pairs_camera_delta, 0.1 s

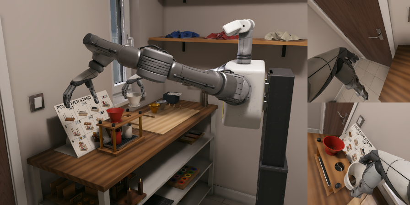R -116 -38 1741, 1 96 27, -100 2 -2, 85, tips 10 0 134, 25 100 136, 7 102 135, -11 100 131. L -301 -1 1239, 1 96 27, 90 -13 41, 104, tips 9 10 133, 25 -112 135, 7 -113 135, -11 -113 131. Base. Camera 1564, -1 -96 -27

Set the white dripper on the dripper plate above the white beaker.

R: position x=-27 y=+6 z=-45 rotation rx=-0.1 ry=+1.8 rz=+0.9 grip=-15 thumb thumb_x=-2 thumb_y=+31 thumb_z=-1 index index_x=-2 index_y=-16 index_z=+1 middle middle_x=+0 middle_y=-9 middle_z=+0 ring ring_x=+0 ring_y=-6 ring_z=+0 | L: position x=+0 y=+0 z=+0 | base forward=+0 left=+0 turn_left=+0.0
